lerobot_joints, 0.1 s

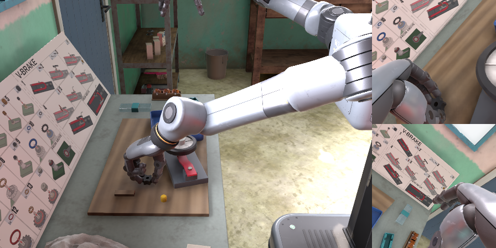R joints 84 71 -39 90 -103 96 -146, 576 -192 331, 0 0 -100, 100 0 0, 96, tips 17 -13 122, 29 106 123, 6 107 125, -18 107 121. L joints 105 75 -123 106 75 -26 47, 649 250 34, -1 0 -100, -96 29 1, 20, tips 16 -26 124, 25 -63 125, 6 -62 124, -13 -40 63. Torso joints 470. Camera 522 952 581, 4 -87 -49, -100 -3 -1
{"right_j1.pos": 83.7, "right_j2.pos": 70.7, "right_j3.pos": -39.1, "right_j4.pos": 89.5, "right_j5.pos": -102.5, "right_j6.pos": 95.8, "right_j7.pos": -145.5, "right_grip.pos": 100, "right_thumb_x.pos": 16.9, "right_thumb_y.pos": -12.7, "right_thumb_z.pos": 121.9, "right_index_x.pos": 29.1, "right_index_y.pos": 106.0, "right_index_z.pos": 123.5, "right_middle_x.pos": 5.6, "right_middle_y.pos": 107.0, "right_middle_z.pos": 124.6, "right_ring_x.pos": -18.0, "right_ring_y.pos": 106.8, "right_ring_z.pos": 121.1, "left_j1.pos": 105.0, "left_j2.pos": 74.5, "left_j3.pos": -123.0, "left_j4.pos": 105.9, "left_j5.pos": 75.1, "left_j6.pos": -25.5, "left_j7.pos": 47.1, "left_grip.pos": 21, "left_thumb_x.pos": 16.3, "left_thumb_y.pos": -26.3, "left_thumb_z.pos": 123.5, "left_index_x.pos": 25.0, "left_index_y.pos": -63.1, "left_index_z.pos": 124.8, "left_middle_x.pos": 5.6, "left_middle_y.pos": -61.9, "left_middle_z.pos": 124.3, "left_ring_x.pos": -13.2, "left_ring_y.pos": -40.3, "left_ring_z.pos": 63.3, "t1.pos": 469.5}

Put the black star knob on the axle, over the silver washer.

{"right_j1.pos": 83.7, "right_j2.pos": 70.8, "right_j3.pos": -39.1, "right_j4.pos": 89.5, "right_j5.pos": -102.5, "right_j6.pos": 95.8, "right_j7.pos": -145.5, "right_grip.pos": 100, "right_thumb_x.pos": 16.8, "right_thumb_y.pos": -12.7, "right_thumb_z.pos": 121.9, "right_index_x.pos": 29.1, "right_index_y.pos": 105.9, "right_index_z.pos": 123.5, "right_middle_x.pos": 5.6, "right_middle_y.pos": 107.0, "right_middle_z.pos": 124.6, "right_ring_x.pos": -18.0, "right_ring_y.pos": 106.8, "right_ring_z.pos": 121.1, "left_j1.pos": 104.4, "left_j2.pos": 75.4, "left_j3.pos": -117.7, "left_j4.pos": 111.4, "left_j5.pos": 61.5, "left_j6.pos": -42.6, "left_j7.pos": 76.9, "left_grip.pos": 5, "left_thumb_x.pos": 17.7, "left_thumb_y.pos": -40.0, "left_thumb_z.pos": 120.2, "left_index_x.pos": 24.0, "left_index_y.pos": -54.7, "left_index_z.pos": 122.2, "left_middle_x.pos": 5.6, "left_middle_y.pos": -56.8, "left_middle_z.pos": 122.2, "left_ring_x.pos": -13.2, "left_ring_y.pos": -40.3, "left_ring_z.pos": 61.1, "t1.pos": 469.8}
